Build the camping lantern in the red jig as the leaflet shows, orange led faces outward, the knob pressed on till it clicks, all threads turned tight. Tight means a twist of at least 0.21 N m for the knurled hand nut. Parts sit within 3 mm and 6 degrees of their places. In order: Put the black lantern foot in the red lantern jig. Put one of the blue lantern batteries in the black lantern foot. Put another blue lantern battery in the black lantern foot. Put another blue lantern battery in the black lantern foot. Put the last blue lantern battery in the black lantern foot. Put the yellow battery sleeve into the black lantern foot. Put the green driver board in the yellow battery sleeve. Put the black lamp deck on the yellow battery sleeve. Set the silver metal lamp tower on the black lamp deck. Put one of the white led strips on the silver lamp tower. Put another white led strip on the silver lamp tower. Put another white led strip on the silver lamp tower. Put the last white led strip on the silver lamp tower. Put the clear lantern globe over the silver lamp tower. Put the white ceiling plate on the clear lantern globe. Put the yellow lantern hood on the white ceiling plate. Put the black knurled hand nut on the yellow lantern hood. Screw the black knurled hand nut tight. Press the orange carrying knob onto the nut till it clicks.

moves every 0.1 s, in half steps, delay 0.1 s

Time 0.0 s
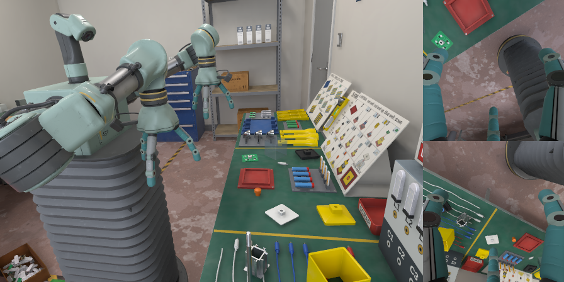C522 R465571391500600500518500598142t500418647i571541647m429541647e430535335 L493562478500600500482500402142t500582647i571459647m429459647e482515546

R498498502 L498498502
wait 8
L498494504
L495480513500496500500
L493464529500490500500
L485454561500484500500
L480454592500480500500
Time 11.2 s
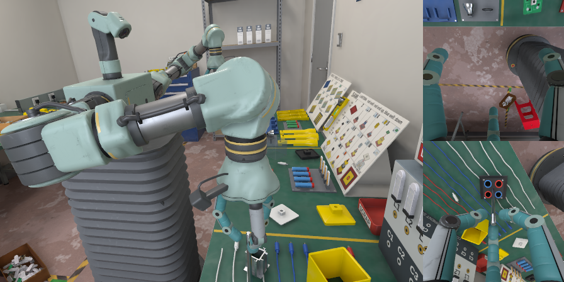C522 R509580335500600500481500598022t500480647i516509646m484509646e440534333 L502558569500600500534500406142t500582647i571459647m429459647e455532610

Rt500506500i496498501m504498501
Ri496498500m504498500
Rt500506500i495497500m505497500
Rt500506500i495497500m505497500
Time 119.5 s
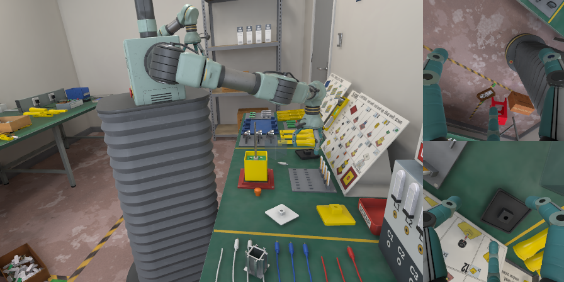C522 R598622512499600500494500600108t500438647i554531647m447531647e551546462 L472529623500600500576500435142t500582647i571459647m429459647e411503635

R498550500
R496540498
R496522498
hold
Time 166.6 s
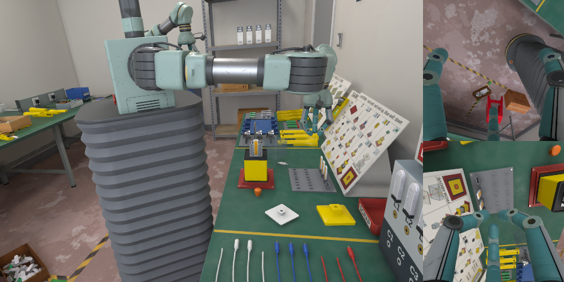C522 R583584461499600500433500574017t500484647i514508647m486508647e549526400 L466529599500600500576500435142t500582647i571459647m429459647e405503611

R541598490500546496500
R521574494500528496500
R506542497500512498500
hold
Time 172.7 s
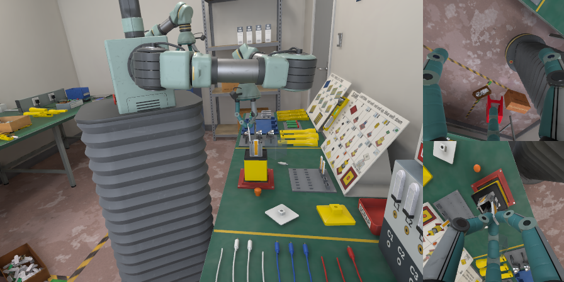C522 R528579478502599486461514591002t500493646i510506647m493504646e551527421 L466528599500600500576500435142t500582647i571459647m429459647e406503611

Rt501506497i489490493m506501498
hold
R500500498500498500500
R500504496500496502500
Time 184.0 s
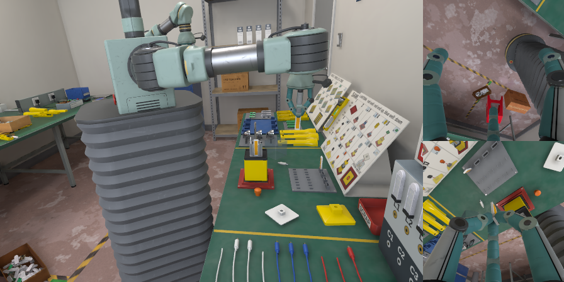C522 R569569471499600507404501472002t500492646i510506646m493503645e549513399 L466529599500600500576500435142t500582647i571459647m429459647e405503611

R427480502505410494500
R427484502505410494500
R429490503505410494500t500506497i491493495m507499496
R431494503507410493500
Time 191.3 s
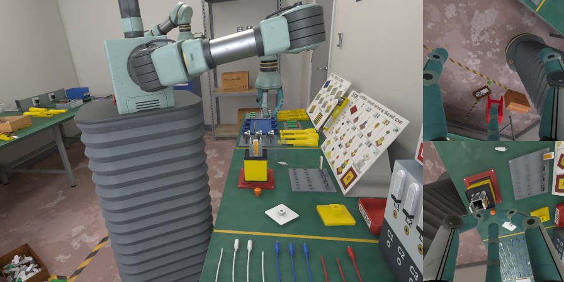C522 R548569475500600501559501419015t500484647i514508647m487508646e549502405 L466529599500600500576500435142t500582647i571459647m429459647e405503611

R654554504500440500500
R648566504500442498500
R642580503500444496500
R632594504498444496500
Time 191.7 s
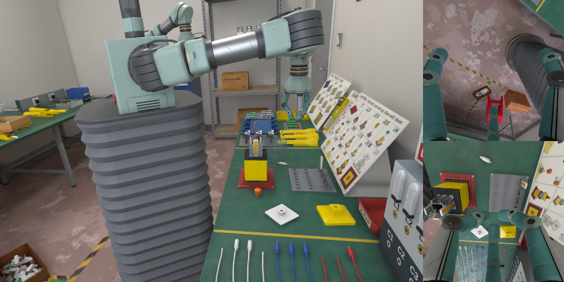C522 R574576477499600501583501444017t500484647i514508647m486508647e550505411 L467529599500600500576500435142t500582647i571459647m429459647e405503611

R612608502498448498500
R586618501498452498500
R556612500500464498500
R530594499500476498500
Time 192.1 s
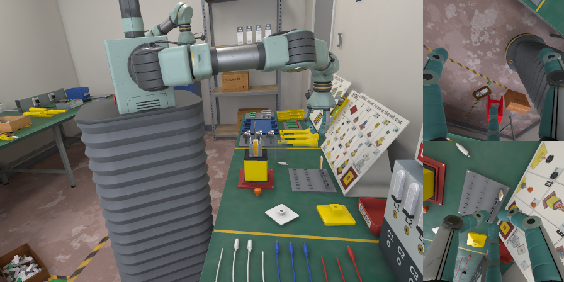C522 R594593478499600499596501471017t500484647i514508647m486509647e552517425 L466529599500600500576500435142t500582647i571459647m429459647e405503611

R512562499
R502532498500494498500
hold
hold
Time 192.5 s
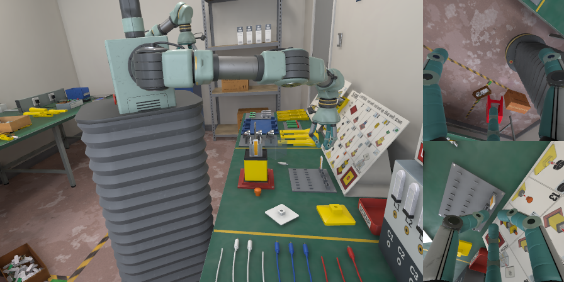C522 R599606479499600499598501481017t500484647i514508647m486509647e551526431 L467529599500600500576500435142t500582647i571459647m429459647e405503610

hold
R496516498
R494532497502500498500
R494548497
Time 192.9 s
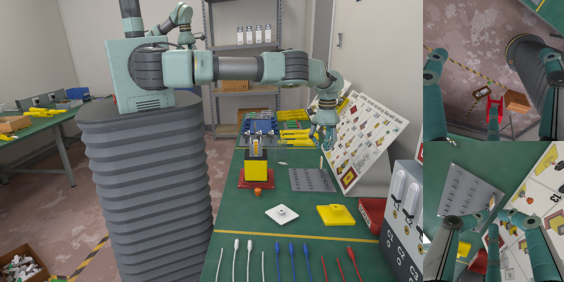C522 R599608479500600499598500482017t500484647i514508647m486509647e551526431 L466529599500600500576500435142t500582647i571459647m429459647e405503610

R496552498
R496548498
R496538498
R496522498
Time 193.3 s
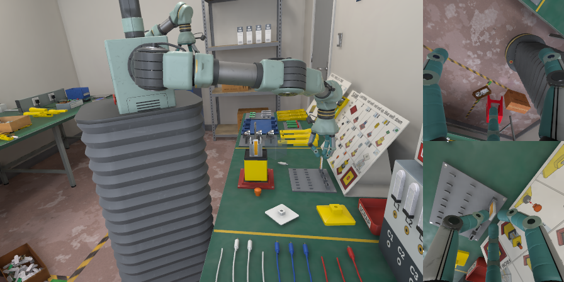C522 R598616479500600500598500482017t500484647i514508647m486509647e550532432 L466529599500600500576500435142t500582647i571459647m429459647e405503611

hold
hold
Rt500504500i496498500m504497500
Rt500505500i495497500m505497500
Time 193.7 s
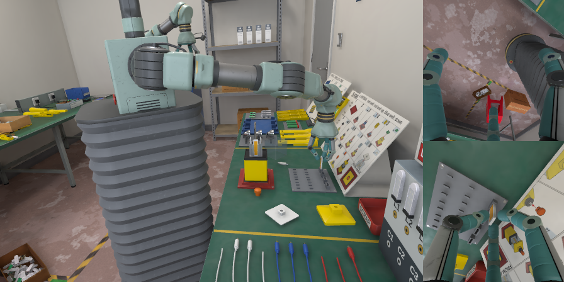C522 R598618479500600500598500482017t500484647i514508647m486508647e549534433 L466529599500600500576500435142t500582647i571459647m429459647e405503611

Rt500505500m505497500
Rt500505500i495497500m506497500
Rt500500499m506497499
Rt500503498i495497497m505497497
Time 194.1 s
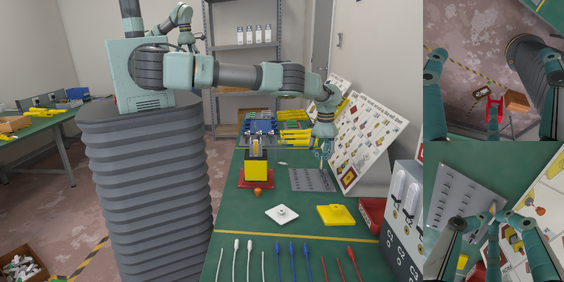C522 R598618479500600500598500482007t500489647i510506648m491506648e549534433 L466529599500600500576500435142t500582647i571459647m429459647e405503611

Rt500507496i492495494m507495494
Rt500509496i491494493m508494493
R496496498i493495495m507495495
R496492498i493495496
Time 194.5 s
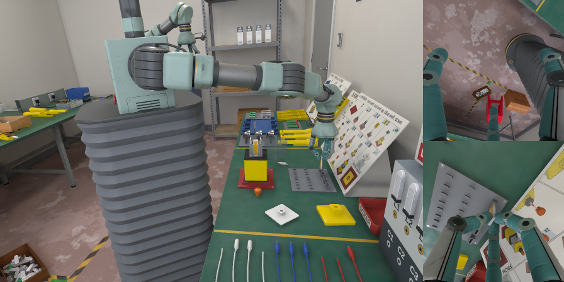C522 R598619479500600500598500482002t500489646i507505645m494505645e549534433 L466529599500600500576500435142t500582647i571459647m429459647e405503611

R496484498
R498474498
R498468498
R498464498
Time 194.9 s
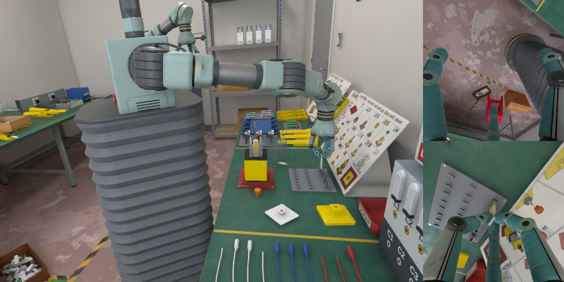C522 R598616479500600500598500482002t500489646i507505646m494505645e550533433 L466529599500600500576500435142t500582647i571459647m429459647e405503611

R496466498
R496476496
hold
hold
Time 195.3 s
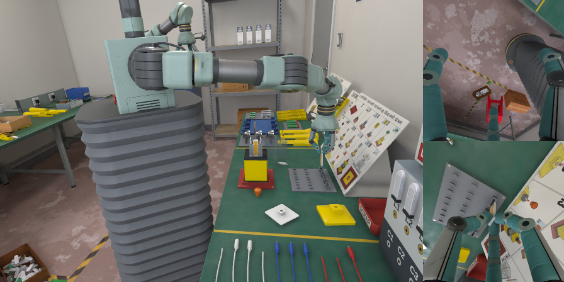C522 R598612479500600500598500482002t500489646i507505646m494505645e550530431 L466529599500600500576500435142t500582647i571459647m429459647e405503611

R498496498
hold
hold
R493476507500506500500
R488452517500514498500
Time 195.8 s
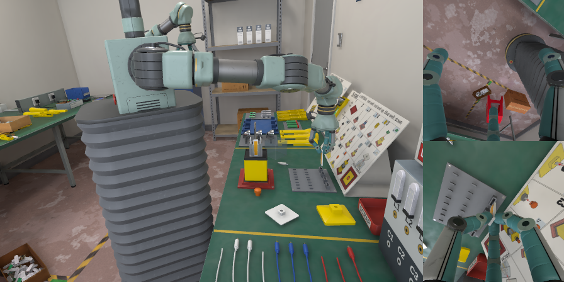C522 R598611479500600500598500482002t500489646i507505646m494505645e550529431 L466529599500600500576500435142t500582647i571459647m429459647e405503611

R476418534498528498500
R461398544498540496500t500508496i494494496
R436384550498554496500
R415384547499562494500
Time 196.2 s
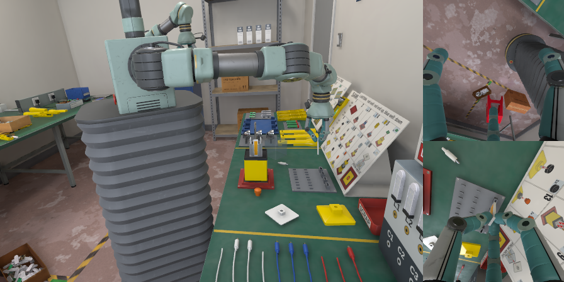C522 R595599485502600499594498466002t500489646i507505646m494505645e551522431 L467529599500600500576500435142t500582647i571459647m429459647e405503610

R391392541501570494500e500432482
R376404533501576492500
R363418522501580492500
R358430513501582492500
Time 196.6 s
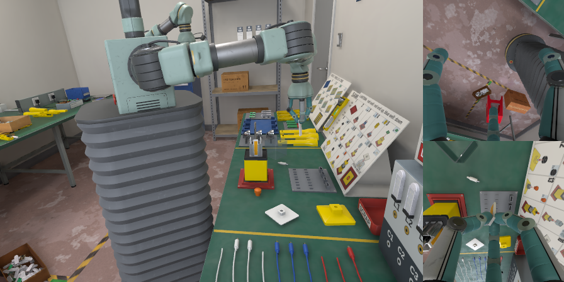C522 R577581492506600498573494432002t500489646i507505646m494505645e551509428 L466529599500600500576500435142t500582647i571459647m429459647e405503611

R351444502503584492500
R348456492503586490500t500509496m505494497
R350470476505588490500
R359484461505588490500e503512492
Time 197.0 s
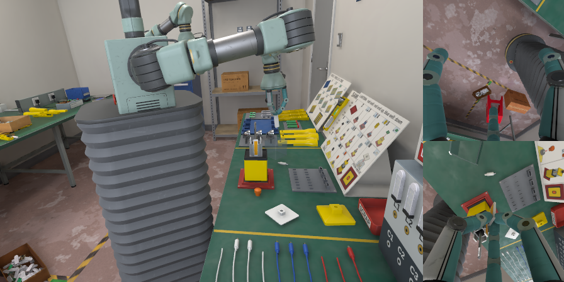C522 R553572492510599496533492406002t500489646i507505646m494505646e550503425 L466529599500600500576500435142t500582647i571459647m429459647e405503611

R385506444507584491500
R414526435505572492500
R449542446503550494500
R475546467
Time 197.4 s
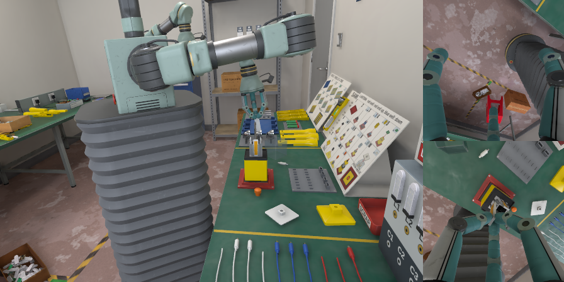C522 R534574483514599494488495401002t500490646i507505646m494505646e551505422 L466529599500600500576500435142t500582647i571459647m429459647e406503611

R491532489500510500500
R496516498
hold
Rt500509495i495495497m506494496
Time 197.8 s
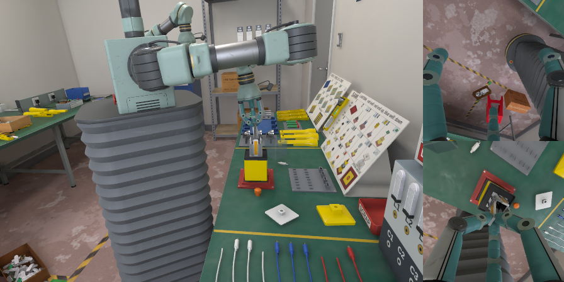C522 R533579481513599493481496402002t500490646i507505646m494505646e551510421 L467529599500600500576500435142t500582647i571459647m429459647e405503611

hold
hold
R498500496
R498502496502496500500
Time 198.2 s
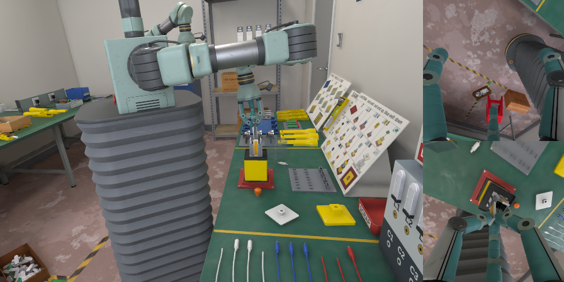C522 R532579481513599493481496402002t500490646i507505646m494505646e551511421 L466529599500600500576500435142t500582647i571459647m429459647e405503611

R498504498
R496504498
R494504497500498500500
R492504497
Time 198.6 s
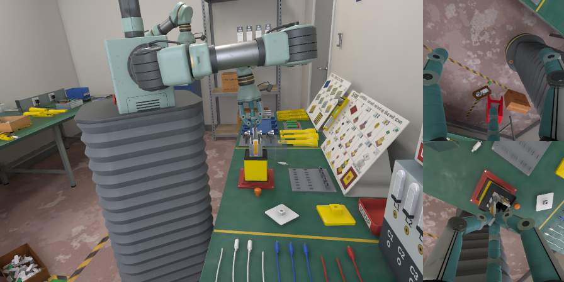C522 R532580481513599494482496402002t500490646i507505646m494505646e552511421 L466529599500600500576500435142t500582647i571459647m429459647e405503611

R494506497
R498506496502500502500
R503508492504500504500
R505508490505500509500
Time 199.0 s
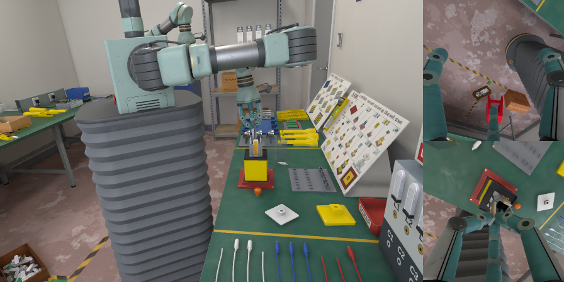C522 R532581481513599494483496402002t500490646i507505646m494505646e552512421 L466529599500600500576500435142t500582647i571459647m429459647e405503611

R505510490505500509500
R505510492505500509500
R505510494505500507500
R505510494505500507500
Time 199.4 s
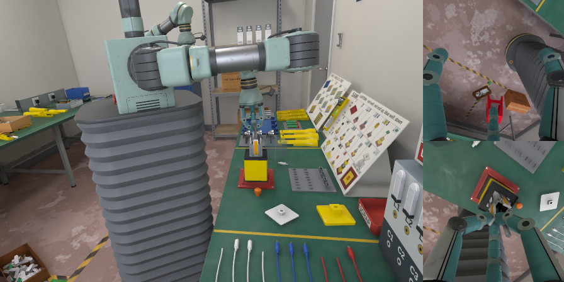C522 R533583480508600497483498401002t500490646i507505646m494505646e552515417 L466529599500600500576500435142t500582647i571459647m429459647e405503611

R503510494503500506500
R503510492503500506500
R503510494503500506500
R501512494
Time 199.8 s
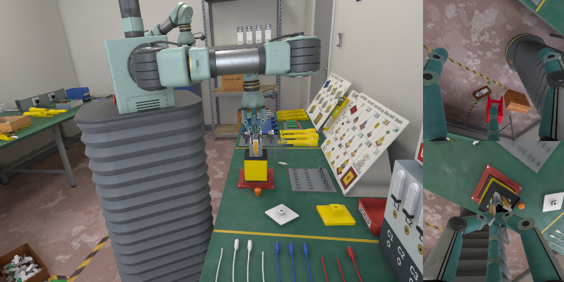C522 R533585480505600498483499401002t500490646i507505646m494505646e552517414 L466529599500600500576500435142t500582647i571459647m429459647e405503611

R498512496
R498512496
R498512498
R498512498
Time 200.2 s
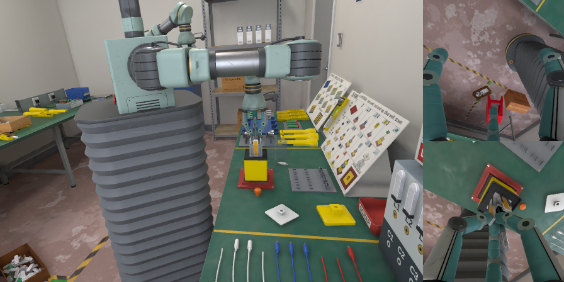C522 R534588479503600499483500401002t500490646i507505646m494505646e551519413 L466529599500600500576500435142t500582647i571459647m429459647e405503611

R498512498
R500510498
R500508498
hold
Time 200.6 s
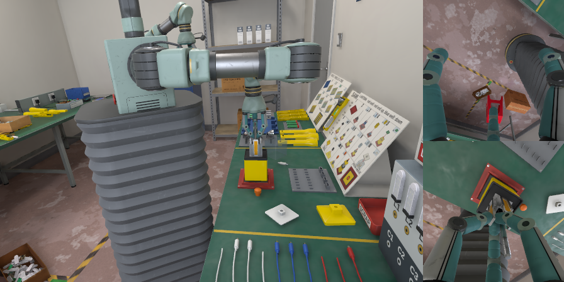C522 R534590479503600499483500401002t500490646i507505646m494505646e551521413 L466529599500600500576500435142t500582647i571459647m429459647e405503611

R498502496
hold
hold
hold
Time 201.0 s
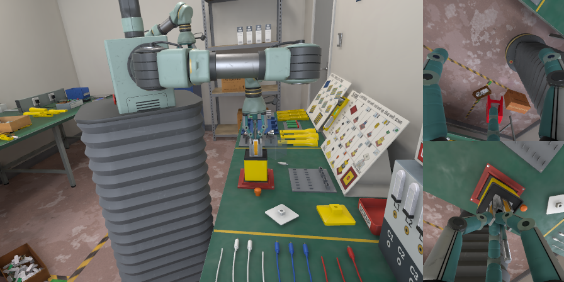C522 R534591479503600499483500401002t500490646i507505646m494505646e551522413 L466529599500600500576500435142t500582647i571459647m429459647e405503611

Rt500507497i496496498m504496497
Rt500502499i499499499m502499499
Rt500499500i501500500m499500500
Rt500498500i502501500m498501500
Rt500497500i503501500m497501500
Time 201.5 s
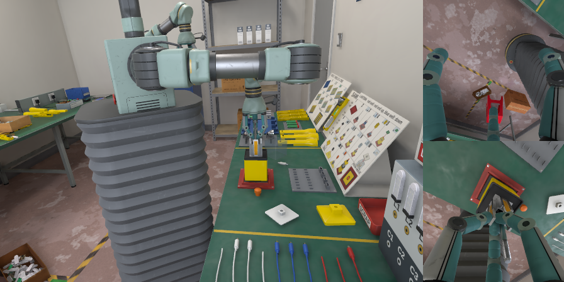C522 R534591479503600500483500401004t500489646i508506646m494506646e551522413 L466529599500600500576500435142t500582647i571459647m429459647e405503611

hold
hold
R498498498t500501499i502501500m497501500
Ri503501501m497501501
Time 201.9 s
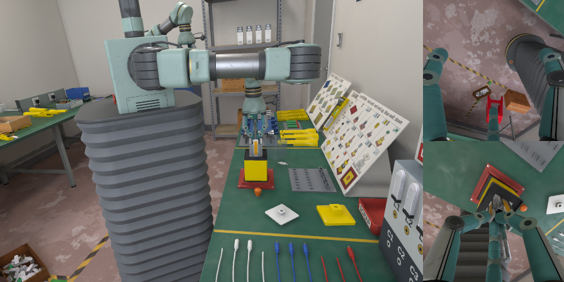C522 R534591479503600499483500401007t500486646i509506646m492506645e551522413 L466529599500600500576500435142t500582647i571459647m429459647e405503611

Rt500501500
Ri503501501m497501501
Rm497501501
hold
Ri503501501m496501502
hold
hold
hold
hold
Ri504501502
Rm496501502
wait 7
Rm496501502
hold
R498496498
